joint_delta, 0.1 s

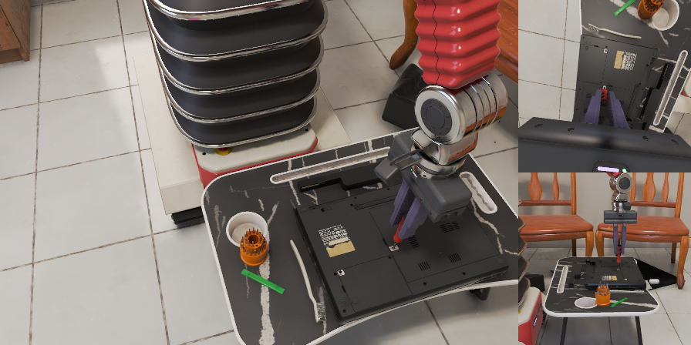R joints -13 89 64 0 27 102, 624 143 378, 0 0 -100, -100 -3 0, 16. Camera 922 -190 1023, -58 17 -79, 29 96 -1

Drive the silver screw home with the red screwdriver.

R500503503506491754490
